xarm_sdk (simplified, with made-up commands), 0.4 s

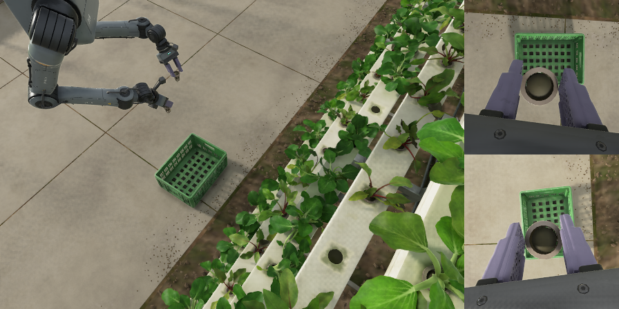R 249 -37 927, 33 42 -85, 79 -61 0, 40. L 308 161 927, 28 -36 -89, -79 -61 0, 41. Base. Camera 457 -1075 2096, 5 51 -86, 99 -14 -3
right.set_servo_cartesian([249.2, -36.7, 926.5, 179.9, -32.1, 52.1])
right.set_gripper_position(362)
left.set_servo_cartesian([308.1, 161.3, 927.1, -180.0, -27.5, -52.1])
left.set_gripper_position(372)
base.move(0.0, 0.0, 0.0)

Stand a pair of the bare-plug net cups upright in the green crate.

right.set_servo_cartesian([249.5, -36.6, 885.3, 179.9, -32.1, 52.1])
right.set_gripper_position(334)
left.set_servo_cartesian([307.8, 161.3, 885.9, -179.9, -27.5, -52.1])
left.set_gripper_position(335)
